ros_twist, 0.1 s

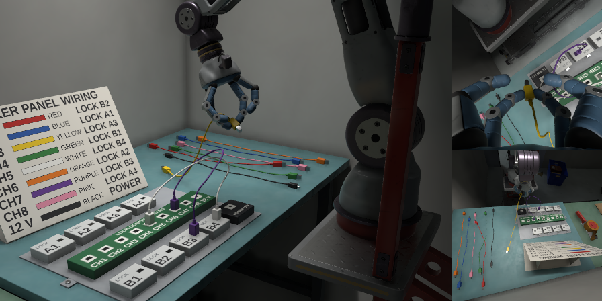R 630 -4 232, -46 3 -89, 53 81 -25, 47, tips 18 -31 131, 18 32 130, -18 17 147, -18 -10 144. Base. Camera 50 986 533, 50 -81 -31, -85 -53 1

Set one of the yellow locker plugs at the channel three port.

twist: {linear: {x: 0.073, y: 0.240, z: 0.113}, angular: {x: -0.58, y: -0.74, z: -0.71}}
gripper: {position: 0.047}
thumb: {thumb_x: 0.000, thumb_y: 0.000, thumb_z: 0.000}
index: {index_x: 0.000, index_y: 0.000, index_z: 0.000}
middle: {middle_x: 0.000, middle_y: 0.000, middle_z: 0.000}
ring: {ring_x: 0.000, ring_y: 0.000, ring_z: 0.000}
cmd_vel: {linear: {x: 0.000, y: 0.000}, angular: {z: 0.00}}
